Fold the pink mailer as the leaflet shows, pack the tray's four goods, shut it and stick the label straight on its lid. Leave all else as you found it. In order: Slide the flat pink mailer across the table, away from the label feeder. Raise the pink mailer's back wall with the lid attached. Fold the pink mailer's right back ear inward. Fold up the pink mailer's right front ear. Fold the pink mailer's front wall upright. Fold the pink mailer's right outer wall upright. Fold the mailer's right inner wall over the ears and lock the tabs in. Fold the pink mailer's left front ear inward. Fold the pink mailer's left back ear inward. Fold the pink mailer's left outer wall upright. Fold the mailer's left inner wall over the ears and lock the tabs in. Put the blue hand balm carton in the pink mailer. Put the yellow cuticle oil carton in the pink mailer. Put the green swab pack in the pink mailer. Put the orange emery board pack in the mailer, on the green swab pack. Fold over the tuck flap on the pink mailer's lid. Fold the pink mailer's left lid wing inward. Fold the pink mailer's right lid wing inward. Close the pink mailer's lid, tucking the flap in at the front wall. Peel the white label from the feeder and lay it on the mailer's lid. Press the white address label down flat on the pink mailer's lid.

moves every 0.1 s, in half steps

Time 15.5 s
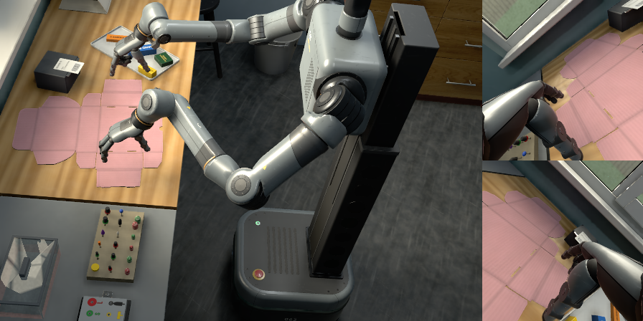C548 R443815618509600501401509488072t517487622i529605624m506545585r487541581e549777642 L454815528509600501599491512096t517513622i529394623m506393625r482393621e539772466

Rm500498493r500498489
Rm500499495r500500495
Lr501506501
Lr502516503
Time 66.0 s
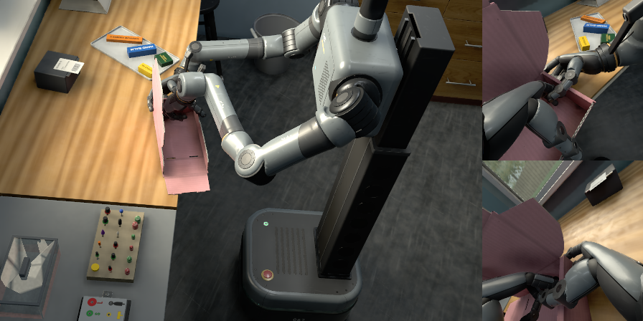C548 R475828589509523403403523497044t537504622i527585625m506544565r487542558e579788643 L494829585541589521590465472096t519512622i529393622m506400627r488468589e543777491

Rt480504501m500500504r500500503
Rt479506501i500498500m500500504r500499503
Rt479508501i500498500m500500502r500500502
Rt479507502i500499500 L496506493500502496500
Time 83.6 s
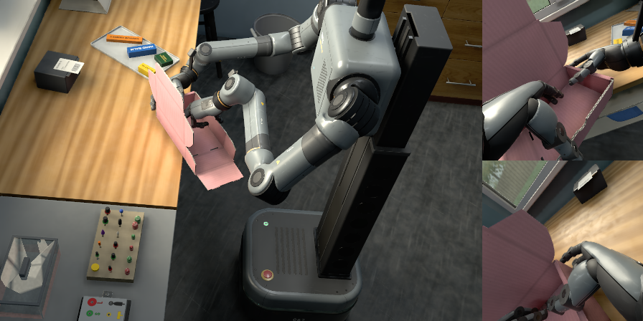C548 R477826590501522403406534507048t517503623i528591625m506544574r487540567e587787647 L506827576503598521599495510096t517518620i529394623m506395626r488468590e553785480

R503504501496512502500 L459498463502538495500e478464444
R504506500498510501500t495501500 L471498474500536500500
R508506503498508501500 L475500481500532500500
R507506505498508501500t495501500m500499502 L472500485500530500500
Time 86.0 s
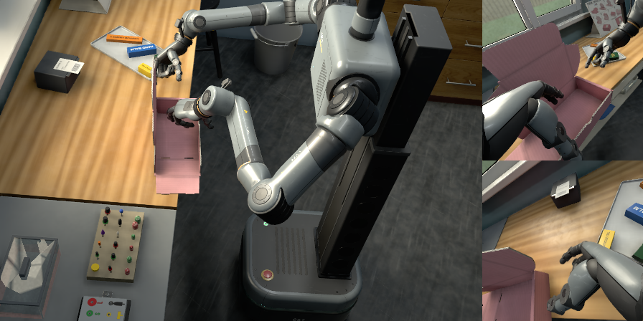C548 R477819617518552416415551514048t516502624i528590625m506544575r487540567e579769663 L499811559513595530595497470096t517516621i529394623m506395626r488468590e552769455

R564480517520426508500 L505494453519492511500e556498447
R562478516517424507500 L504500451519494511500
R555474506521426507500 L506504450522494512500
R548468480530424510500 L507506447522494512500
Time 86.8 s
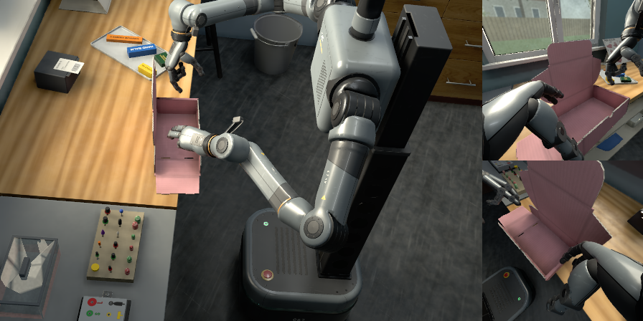C548 R494807601557582492424548457049t517502624i528591625m506544575r487540567e565759663 L502811538493582557596521482096t517516621i529394623m506395626r488468590e583769437

R506464387541460520500 L505506457516494510500
R502502398539462519500 L504504478509498504500
R493550425530470514500 L500500496
R486590467515484508500
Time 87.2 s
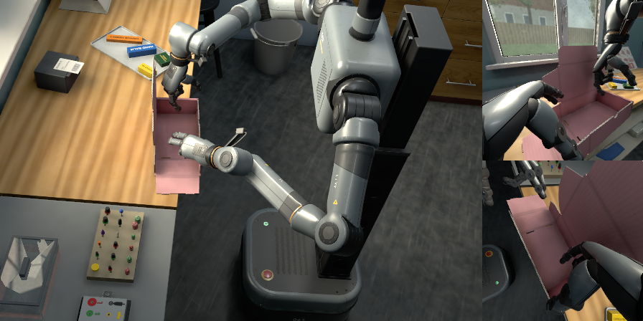C548 R493811583544586526429551451049t517502624i528591625m506544575r487540567e549760652 L502811533489578562596525485096t517516621i529394623m506395626r488468590e592770436

R485592496504494504500
R494552505
hold
hold
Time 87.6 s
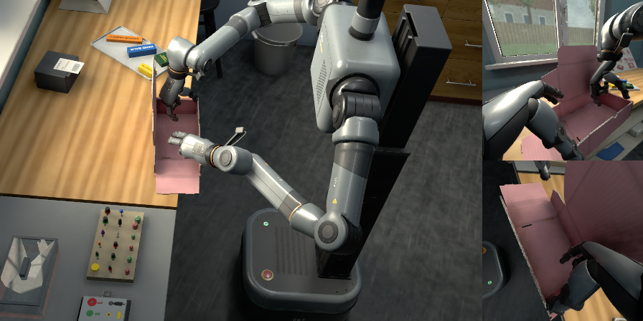C548 R492820584543586528429551451049t517502624i528591625m506544575r487540567e550764649 L502811534489578562596525485096t517516621i529394623m506395626r488468590e591770436

hold
hold
hold
R503498501 L500500500
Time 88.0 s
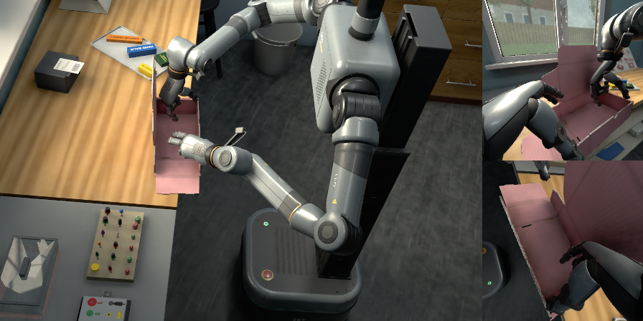C548 R492820584543586527429551451049t517502624i528591625m506544575r487540567e550764649 L502811534490578562596525485096t517516621i529394623m506395626r488468590e591770436

R506498499
R504498500
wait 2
Rt501503500i501506500
Rt503518500i500501501
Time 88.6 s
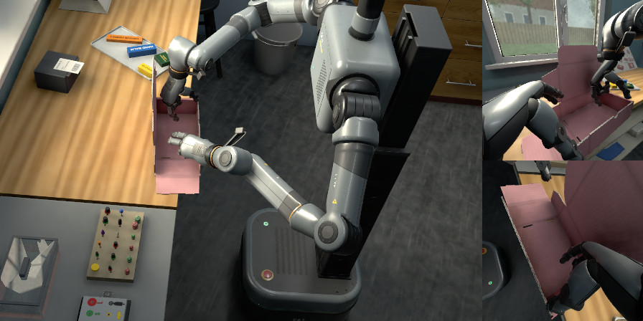C548 R492820584543586527429551451049t517502624i528592625m506544575r487540567e550764649 L502811533490578562596525485096t517516621i529394623m506395626r488468590e591770436

Rt503523500i500501501
Ri500502500
Ri500504500
Ri500504500
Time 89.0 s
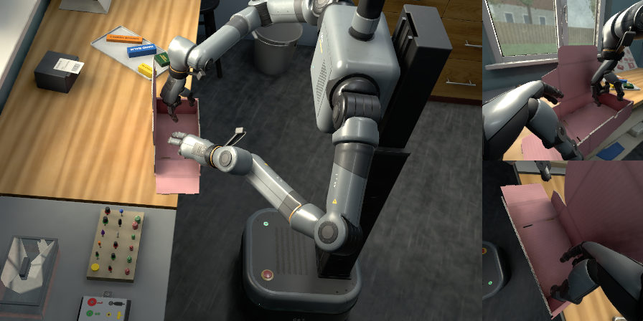C548 R492820584543586527429551451029t520525624i528597626m506544575r487540567e550764649 L502811533489578562596525485096t517516621i529394623m506395626r488468590e591770436

Ri500504500
Ri500505499
Ri501507498
hold
hold
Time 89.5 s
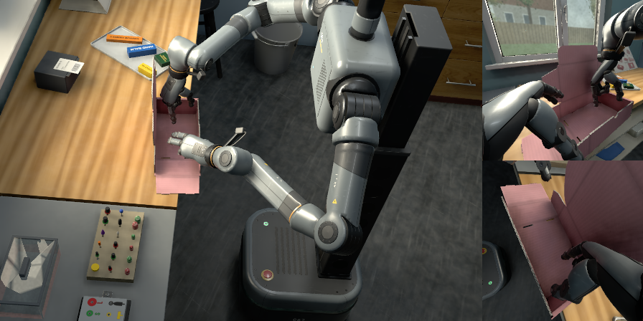C548 R492820584543586527429551451033t520525624i529605624m506544575r487540567e550764649 L502811533489578562596525485096t517516621i529394623m506395626r488468590e591770436

hold
R511528512496488504500 L530508510500488500500t500495502i499507502m500500499r499486516
R520556521492480511500 L551520517500478500500t500490503i499512502m500506499r495442532e580558543
R518564518 L532548511t500487502i499514501m500510499r496444527
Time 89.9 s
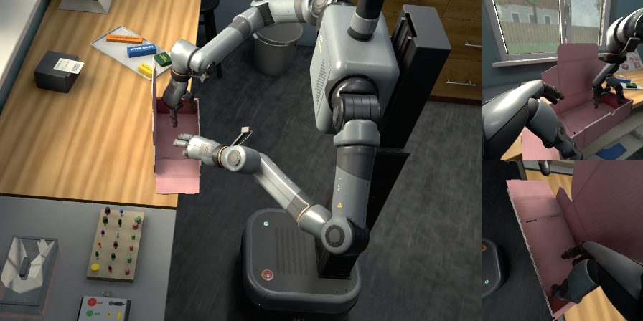C548 R494826586538588528431547444033t520525624i529606624m506544575r487540567e554765652 L507813535485578561597524493095t517511623i528401625m506397625r487449611e600776440

R504554504498498501500e507512496 L498574501500500500500m500511500
R496542497 L473580496i500502499m500505500
R501540502505502493500i501508497 L456564493t500495500i500501500m500504500
Ri501514495 L437532496i500502500m500501500
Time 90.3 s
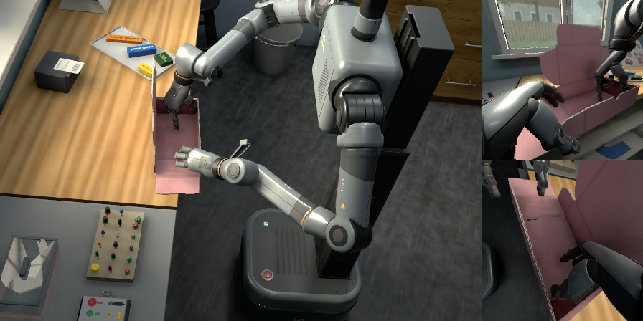C548 R493829585532591525430541442028t520525624i528596627m506544575r487540567e556766653 L505828535485578561597525493076t517501623i528409625m506407625r484410621e600782446

Ri502515495 L425502502t500489501i500506500m500503500
R509536509 L429494523t500498500i500501500m500501500r500501500
Ri501515495 L439500544t500499500i500498500r500500499
L453504557498494492500
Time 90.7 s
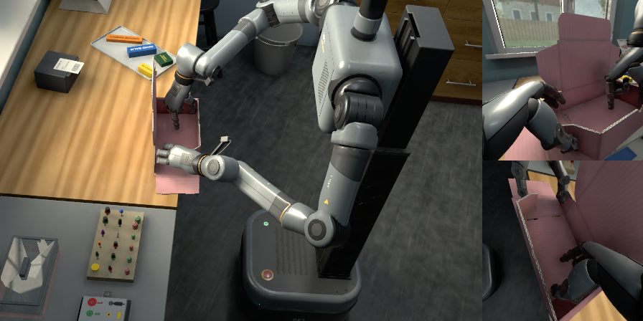C548 R494829585532592524429540442028t520525624i528597626m506544575r487540567e556766653 L491828539485578561597525493071t516498624i527411625m506409625r484410621e587785450

L471508566495490482500r500499500e446518543
Ri502515494 L501514587495486471500e453522553
R508536507i502515494 L526516588495486467500
L529502492503500479500
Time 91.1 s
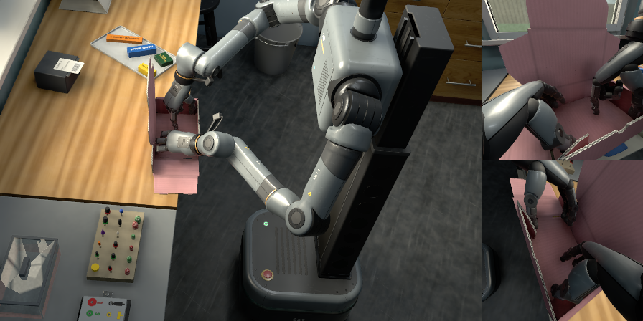C548 R493829585532592524429539442029t520525624i528598625m506544575r487540567e556766653 L491830556494582557600507501070t516496624i528410625m506409625r483409621e577789461

Ri501509497 L519488383513514495500e528424383
Ri500504499 L516486344515518499500e530392364
Ri500498501 L511490362512514496500e518388393
Ri499493502 L485502378
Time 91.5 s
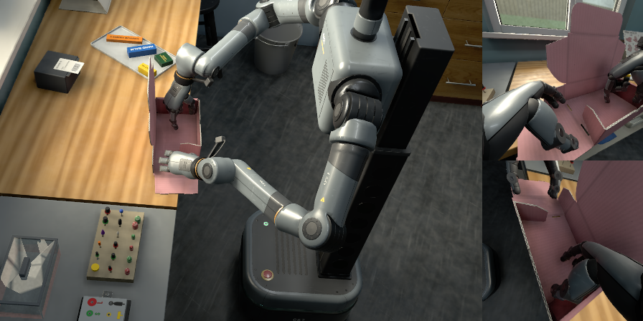C548 R493829585532592524429540442028t520525624i528596625m506544575r487540567e556766653 L496827529502576564600504492071t517497624i528410625m506409625r483409621e582771438

Ri499493502 L453512389499500498500
Ri499493502 L404512443
L377508508
Ri500497501 L429504567
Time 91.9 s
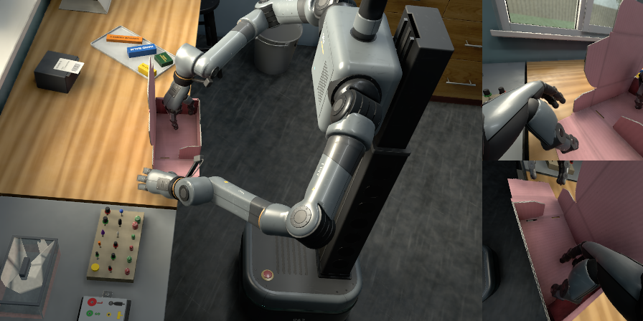C548 R492829584532592524429539442027t520525624i528593627m506544575r487540567e556766652 L479829516502576565600504492071t517497624i528410625m506409625r483409621e569760436

Ri500503500 L508504592
Ri501510498 L563502558
Ri502516496 L575500516
Ri501514495 L560504526e550524497
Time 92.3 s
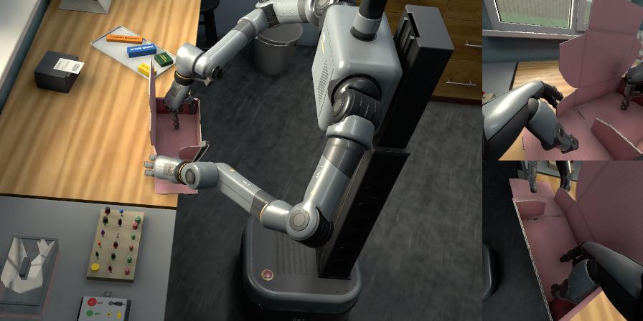C548 R493829585532592524429540442029t520525624i528597626m506544575r487540567e556766653 L488829528502577564600504492072t517497624i528408625m506409625r483409621e575770439

L540506561500498500500
L524512584496480506500
R508534507i501509497 L510516587494462514500
Ri501507498 L483514578496462515500
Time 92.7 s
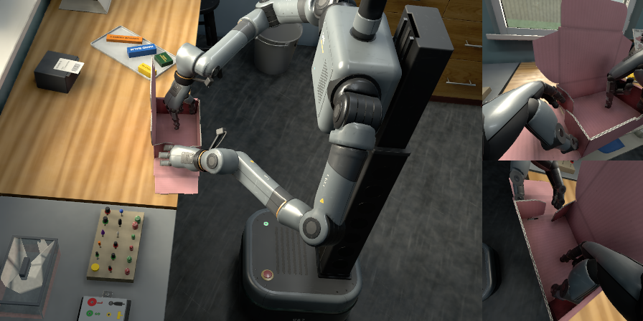C548 R493830585532592524429540442029t520525624i528597626m506544575r487540567e556766653 L494830543489578561599510506072t515497624i528410625m506409625r483409621e588788454

L462512566500472513500i500501500
Ri501507498 L465510542500486509500
Ri501507498 L484508517t501501500
R509536509 L494504505i500499500
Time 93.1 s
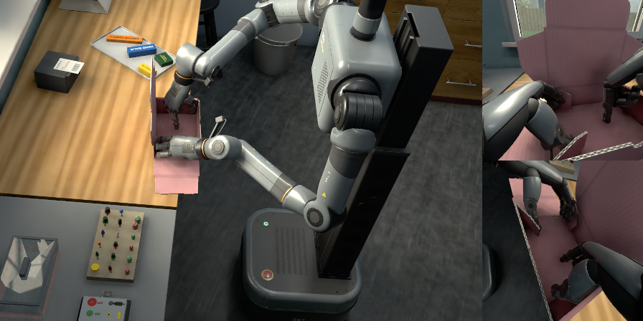C548 R493829585532592524429540442028t520525624i528596626m506544575r487540567e556766653 L489831552476577559597517518070t517497624i527411625m506410625r483409621e592797471

Ri501507498 Lt501501500
hold
hold
L509494451507518496500t501501500e491462415
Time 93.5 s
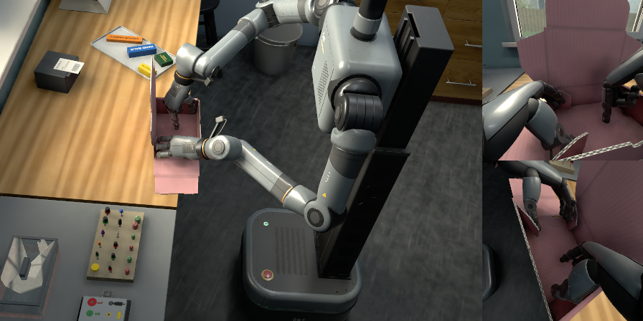C548 R493829585532592524429539442028t520525624i528596627m506544575r487540567e556766653 L489831552476577559597517518070t517497624i528410625m506410625r483409621e592797472

L526484400514534493500m500498500e489420344
Ri501507498 L542482378518536495500t500501500m500499500e507396342
L556486389520528499500t499500500e531396375
L572500434521508505500e590460457
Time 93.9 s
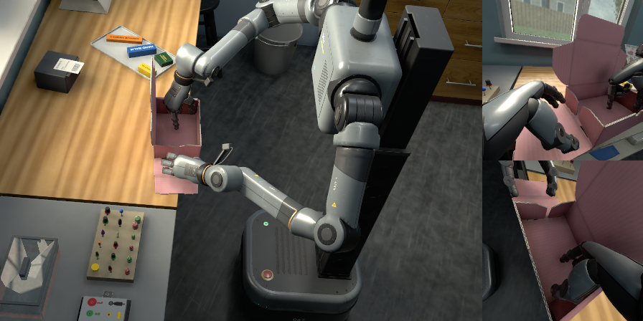C548 R493829585532592524429540442028t520525624i528595627m506544575r487540567e556766653 L499827530492569572599514498072t518497624i528410625m506409625r483409621e595778442

Ri501509497 L583516483520486512500m500501500e652534549
Ri501511497 L592524501517472516500
Ri501510497 L610518492521468519500
Ri501507498 L619522483523470520500
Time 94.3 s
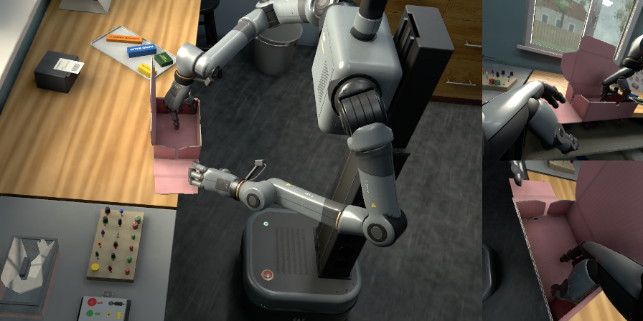C548 R493829585532592524429540442029t520525624i528597626m506544575r487540567e556766653 L520829527473556579596524516071t517497624i528410625m506409625r483409621e632784459

Ri501507498 L577572502518472518500
L516620532513476513500
Ri501507498 L466614544509482509500
L441574534507488505500
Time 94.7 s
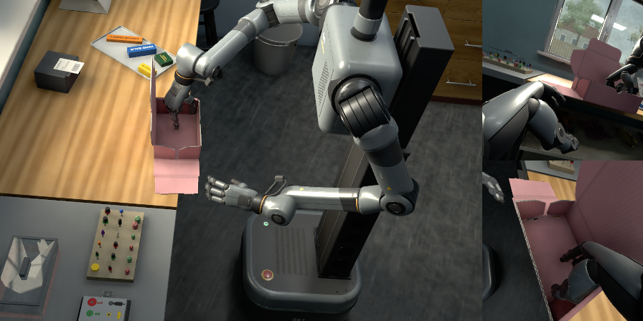C548 R493829585532592524429539442028t520525624i528596626m506544575r487540567e556766653 L527847532453542577588533535071t517497624i528410625m506410625r483409621e640789486

Ri501508497 L429514515504494500500
Ri501510497 L430466504502500495500
Ri501509497 L460434505492502502500
Ri501507498 L487420505482508513500
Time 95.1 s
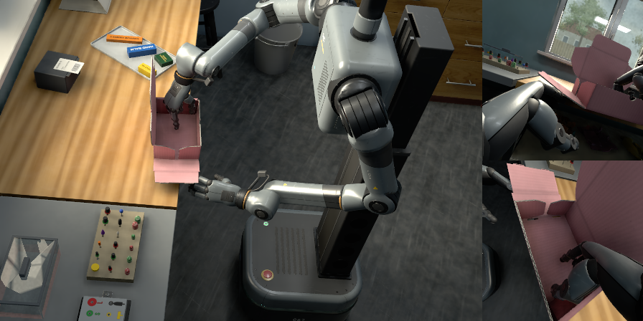C548 R493829585532592524429539442028t520525624i528596626m506544575r487540567e556766653 L515842534451541577587534537071t517497624i527410625m506410625r483409621e633793488

Ri501510497 L491432496470526524500
Ri502515495 L481450485463546532500i500499500
Ri502515494 L474458480463554532500i500498500
Ri502515494 L473460482466554526500
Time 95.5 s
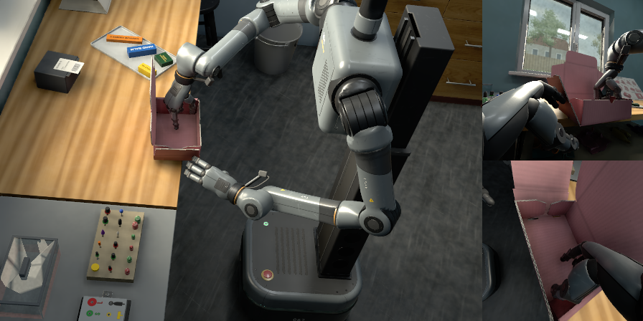C548 R493829585532592524429540442029t520525624i528598626m506544575r487540567e556766653 L513830531463552577582557501071t517497624i527411625m506410625r483409621e624790464

R508536507 L470460493470554524500e388454380
Ri501512496 L467462501470556524500i500498499e377448403
L464464505468556525500
R506536504i501510496 L462466510469554527500i500497499
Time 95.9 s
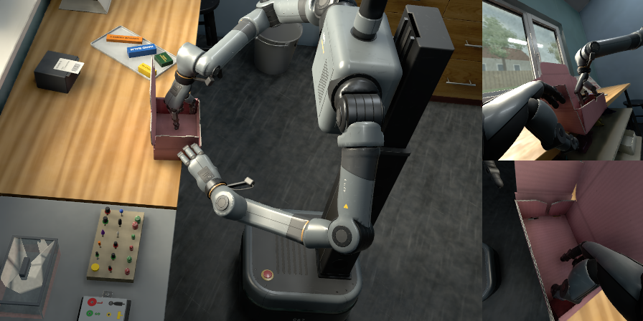C548 R494829586532592524429540442030t520525624i528599626m506544575r487540567e556766653 L508822530484565574560566455071t517497624i527410624m506410625r483409621e598779442

Ri501512496 L460470518471552526500
R508536507i502515494 L461474524472548525500
Ri502515495 L473484518483530515500i500498500
R509536509 L486496507494512505500
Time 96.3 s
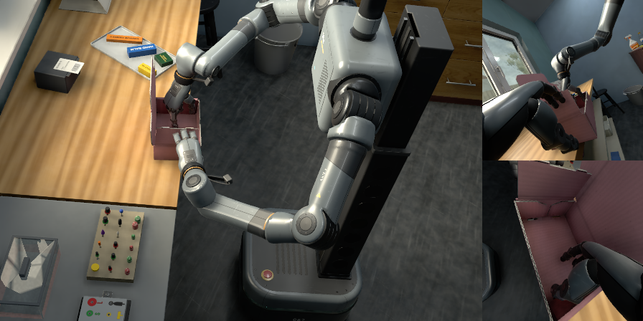C548 R493829585532592524429540442029t520525624i528598625m506544575r487540567e556766653 L502817533495576565529563428072t517497624i528409624m506410625r483409621e576769438

Ri501511497 Li500499501
Ri501509497
hold
Ri501507498
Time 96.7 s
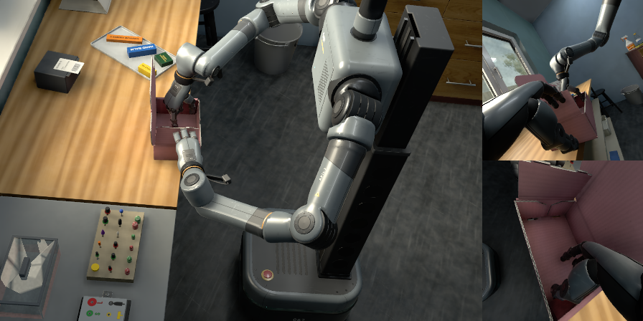C548 R493829585532592524429540442029t520525624i528598625m506544575r487540567e556766653 L502817533495576565528563428072t517497624i528408625m506410625r483409621e576769439

Ri500503500 L493504504i500501500
Ri500500501 L491504505
L491504505
Ri500504499 L493504504
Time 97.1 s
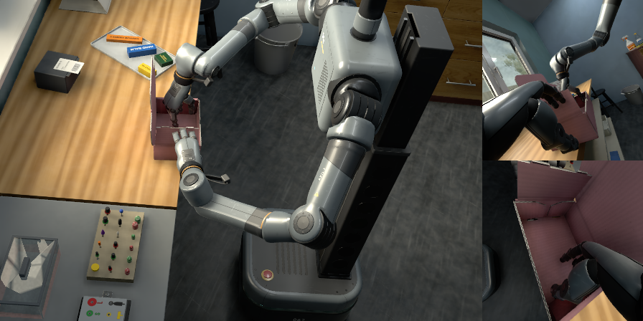C548 R493829585532592524429539442028t520525624i528595626m506544575r487540567e556766653 L502817533495576565529563428071t517497624i528410625m506410625r483409621e575769439

Ri501510497
Ri501515495 Li500500499
Ri502515495 L494502505t500499500m500502500r500502500
Ri502515495 L488498524492508497500t500496500i500504500m500505500r500505500
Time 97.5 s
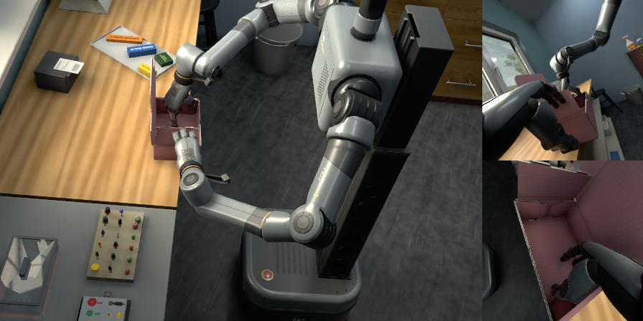C548 R493829585532592524429540442029t520525624i528598625m506544575r487540567e556766653 L502817534495576565529563428070t517497624i527411624m506410625r484410621e575769439

Ri501512496 L479494547484520495500i499506500m500505500
Ri501509497 L472506556479522495500t500496500i499506500m500505500r500505500
Ri501506499 L474524556480516496500t500496500i500505500m500505500r500505500
Ri500501500 L477534547475514495500t500496500i500505500m500505500r500505500
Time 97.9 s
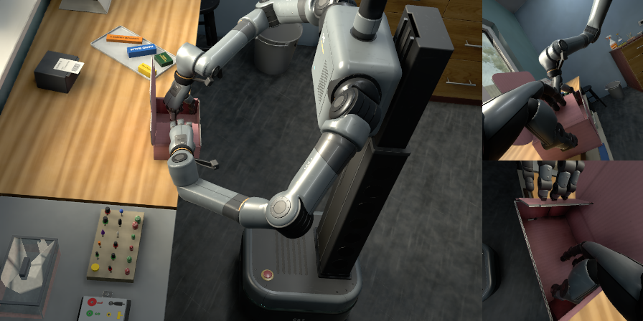C548 R493829585532592524429540442029t520525624i528598625m506544575r487540567e556766653 L498818544505584554519552417057t517492624i527419624m506419624r484416621e559765445

Ri500500501 L479534538466516495500t500496500i500505500m500504500r500505500
Ri500504499 L480532523460512496500t500496500i500505500m500504501r500505500
Ri501506498 L483534515457506495500t500496500i500505500m500504501r500505500
Ri501514495 L488534506463504494500t500496500i500505500m500504500r500505500
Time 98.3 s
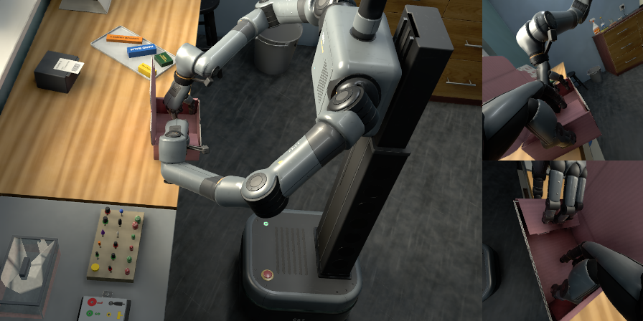C548 R493830585532592524429540442028t520525624i528595627m506544575r487540567e556766653 L495825548512595528513526404047t517488624i526425625m506424625r485422621e544756452

Ri501511497 L489534501472504494500t500496500i500504500m500499500r500505500
Ri501509497 L495536498475504499500t500501500i500504500r500505500
Ri501508498 L496532497475502508500i500504500r500502500
Ri501512496 L496528496477502507500t500492499m500503499
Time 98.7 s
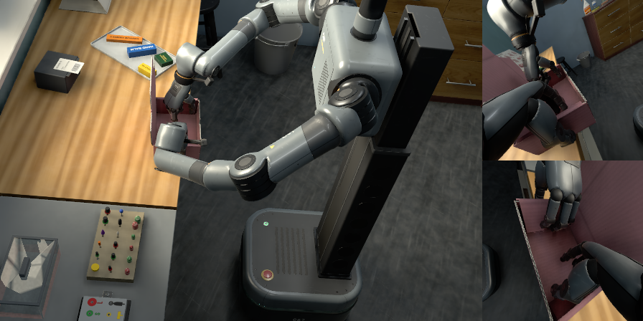C548 R493829585532592524429539442029t520525624i528597626m506544575r487540567e556766653 L495832547511599508510507401044t517487624i526430625m506423625r485427621e537750458

Ri502515495 L495526494481502498500t500491499r500501500
L493520490t500492499
R507536505i502515494 L494512488t500495499i500503499m500503500
Ri502515494 L494510488500500500500i500504500r500501500
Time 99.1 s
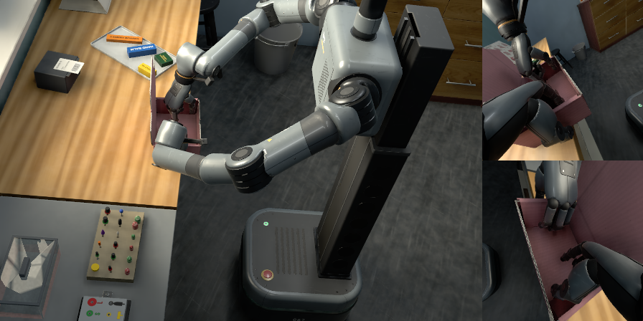C548 R494829586532592524429540442030t520525624i528599626m506544575r487540567e556766653 L495835545512599500509498400032t517477623i526430625m506427624r485428621e535748460

L493506495t500497500i500505499m500503500
Ri501512495 Lt500496500i499506499
L493506495t500495500i499507499m500503500r500502500
Ri501510497 Lt500495500i499508499m500504500
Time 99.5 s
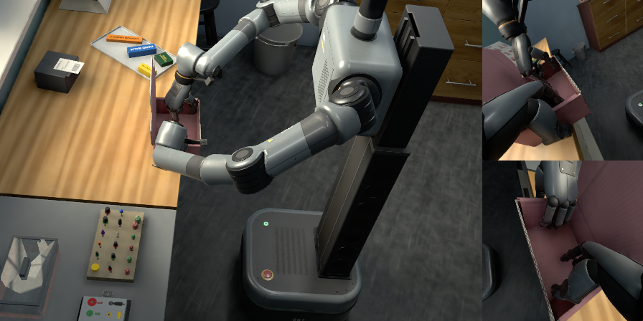C548 R494829586532592524429540442029t520525624i528599626m506544575r487540567e556766653 L495835544511599500509499400027t517473622i526431625m506429624r485429621e535748460

Ri501508497 Lt500494499i499509498m500504500
Ri501507498 L493506495t501493499i499511498m500505500r500502499
Ri501514495 Lt501493498m500505499r500503499
Ri502515495 Lt501492498i499512497m500506498
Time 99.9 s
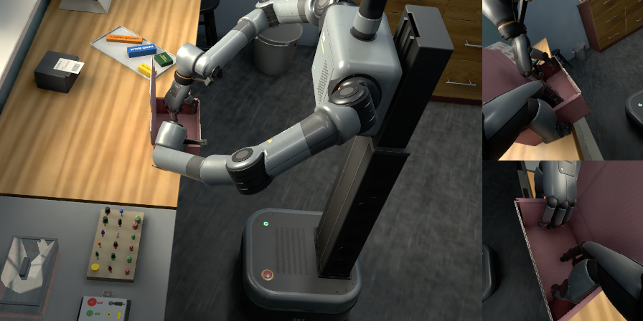C548 R493829585532592524429540442029t520525624i528597626m506544575r487540567e556766653 L495835544511599500509499400023t517470623i525432625m506430625r485430621e535748459

R509536509 Lt501491498i499512497r500501500
Ri501515494 Lt501490497i499512497r500501500
Ri502515494 Lt501489497
Lt501488496i499513496m500506498r500502500
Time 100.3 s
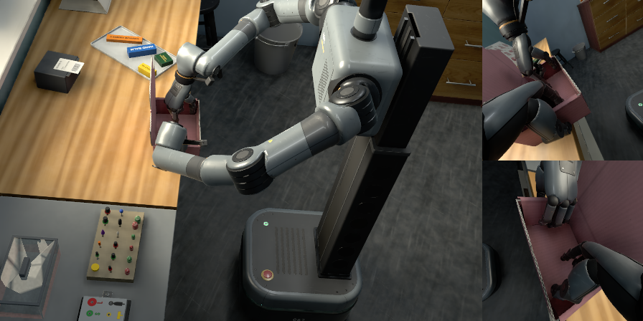C548 R494829586532592524429540441031t520525624i529601625m506544575r487540567e556766653 L495835544511599500509499400022t517470622i525433625m506431624r485431621e535748459

Ri501512495 Lt502487496
Li499514496r500502500
Ri501511496 Lt502484495i499515496m500507498r500502500
Ri501509497 Lt502484495i499515496r500503499
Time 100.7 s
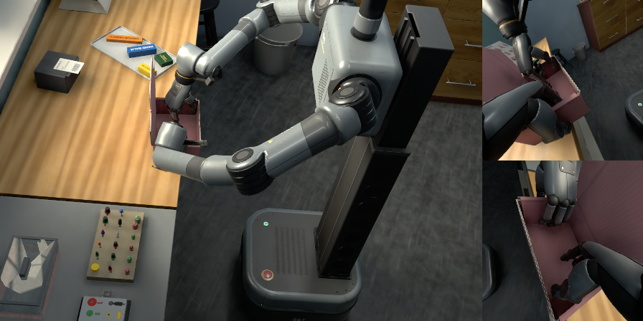C548 R494829586532592524429540441030t520525624i528600625m506544575r487540567e556766653 L495835543511599500509499400017t517468622i525436624m506434624r486433621e536748459

Ri501508497 Lt502483495i499515496m500506499
Ri501510496 Lt502482494i499514496m500506499r500502500
Ri501514495 Lt503481494i499514496
Lt503480492i499514495m500506498r500501500
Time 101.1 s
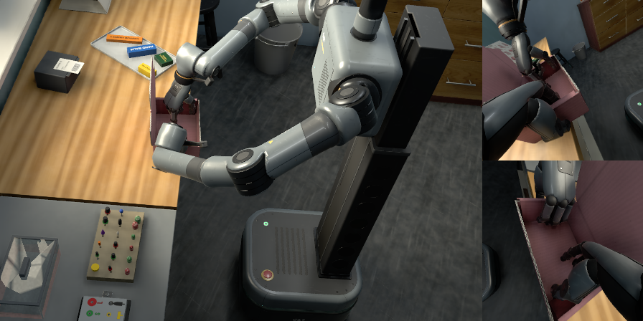C548 R493829585532592524429539441030t520525624i528599625m506544575r487540567e556766653 L495835543512599500510499400009t517465622i525441624m506439623r486435620e536748459

Ri501512496 Lt503479492i499514495r500502500
Ri501514495 Lt503479491i499513495m500505498r500503500
Ri501515494 Lt503478491i499514495m500505499
Lt503477490i499515495r500503499
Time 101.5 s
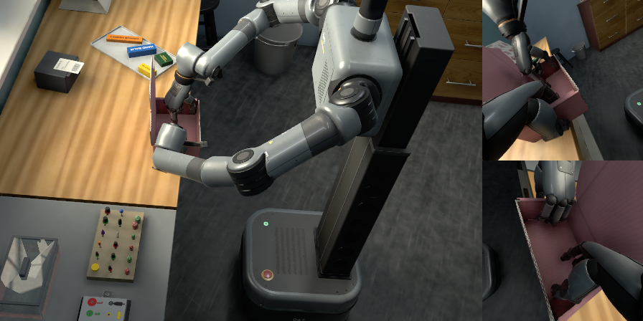C548 R494829585532592524429540442030t520525624i528600625m506544575r487540567e556766653 L495835542511599499510498400004t517463621i524443624m506442622r486438620e536748459

Lt504475489i499516494m500506498r500503499
Ri501512495 Lt504474488
Lt504473487i499516493
R504506504i501510496 Lt504472487r500501500
